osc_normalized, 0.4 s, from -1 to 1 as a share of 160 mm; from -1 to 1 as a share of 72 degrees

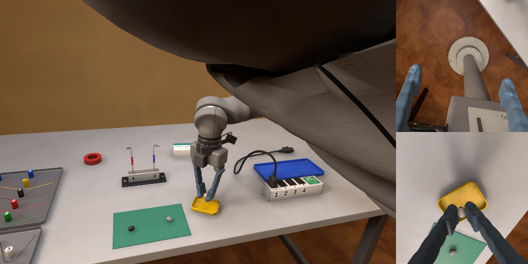R 574 -13 50, 0 0 -100, -100 2 0, 11. L 304 152 434, 0 0 -100, 3 -100 0, 124. Camera 224 515 530, 54 -74 -40, -79 -61 4

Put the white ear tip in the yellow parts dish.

[-0.003, -0.005, -0.153, 0.000, 0.000, 0.000, 1.00, 0.000, -0.001, 0.000, 0.000, 0.000, 0.000, -1.00]
